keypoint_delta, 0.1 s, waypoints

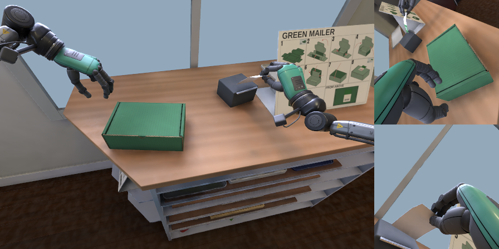R 260 309 513, -26 45 86, -14 -89 43, 0, tips 15 44 124, 23 55 125, 6 54 126, -10 43 56, -22 42 50. L -278 324 437, 3 100 2, -100 3 -7, 40, tips 15 -19 124, 24 -74 125, 6 -74 125, -10 -40 66, -22 -39 59. Base. Head 0 42. Camera 473, 0 73 69, 100 0 0

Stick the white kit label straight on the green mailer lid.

R503485492500499500500499500t502512496i499495498m500493497r500500500l500500500 L501500499495499500504499500t500500500m500500500r500500500l500500500 B500500500 E502500
